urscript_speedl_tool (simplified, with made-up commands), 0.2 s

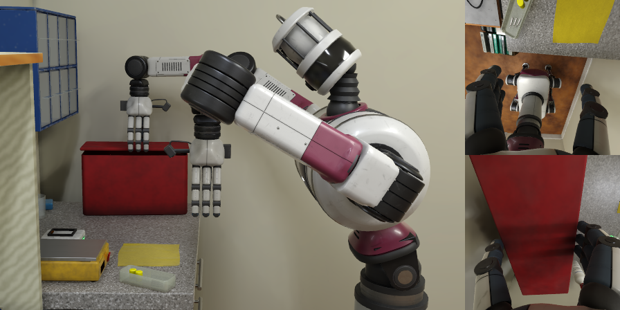R -282 298 1708, 0 100 -2, 11 -2 -99, 121, tips 0 -77 144, 23 62 146, 0 62 146, -23 62 147. L -51 345 1234, 0 100 0, -4 0 100, 126, tips 0 76 145, 23 -74 147, 0 -74 147, -23 -74 147. Camera 516, 0 19 98, 100 -3 0

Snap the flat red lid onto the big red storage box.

right: speedl(in_tool([-0.001, -0.004, 0.036, 0.04, -0.03, -0.03]), a=5)
right: rq_move(40)
right: set_thumb([0.000, 0.000, 0.000])
right: set_index([0.000, 0.000, 0.000])
right: set_middle([0.000, 0.000, 0.000])
right: set_ring([0.000, 0.000, 0.000])
left: speedl(in_tool([0.000, 0.000, 0.000, 0.00, 0.00, 0.00]), a=5)
left: rq_move(0)
left: set_thumb([0.000, 0.000, 0.000])
left: set_index([0.000, 0.000, 0.000])
left: set_middle([0.000, 0.000, 0.000])
left: set_ring([0.000, 0.000, 0.000])
